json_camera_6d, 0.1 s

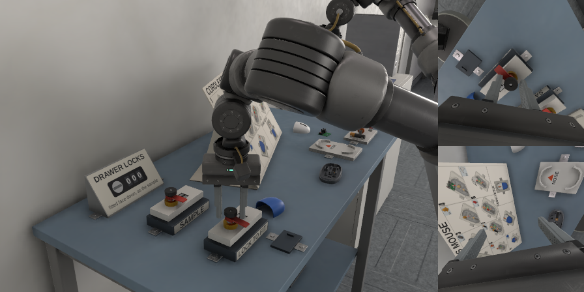R 247 -189 1185, -36 80 48, 89 44 -7, 110. L 24 134 846, 0 92 39, -100 -1 4, 36. Camera 538, 0 -92 -40
{"right": {"position": [0.247, -0.189, 1.185], "rotation": [0.273, -0.407, 0.872, 0.894, 0.442, -0.073], "gripper": 0.110}, "left": {"position": [0.024, 0.134, 0.846], "rotation": [-0.038, 0.393, -0.919, -0.999, -0.015, 0.035], "gripper": 0.036}}

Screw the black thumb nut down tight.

{"right": {"position": [0.247, -0.190, 1.185], "rotation": [0.273, -0.407, 0.872, 0.893, 0.443, -0.073], "gripper": 0.110}, "left": {"position": [0.025, 0.133, 0.846], "rotation": [0.452, 0.354, -0.819, -0.892, 0.180, -0.414], "gripper": 0.036}}
